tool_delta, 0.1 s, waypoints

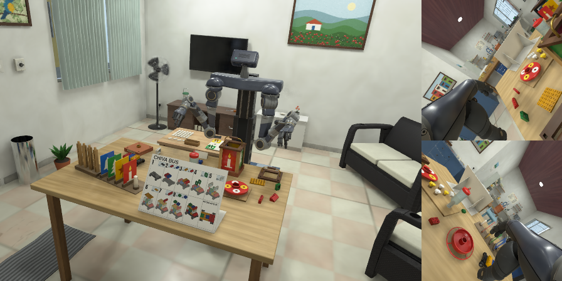R -193 666 1935, -30 88 -37, -7 -41 -91, 80, tips 15 -1 124, 24 95 126, 6 95 125, -10 40 66, -21 39 60. L 494 661 1660, -3 87 -49, 58 41 70, 86, tips 15 4 124, 24 -97 126, 6 -97 126, -10 -40 66, -21 -39 60. Base. Camera 906, 2 37 93, 100 -6 0

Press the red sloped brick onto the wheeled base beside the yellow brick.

R501500499501500501501t499499500i500501500m500500500r500500500l499500500 L499501500499500500499t500500500i500500500m500500500r500500500l500500499 B481551497
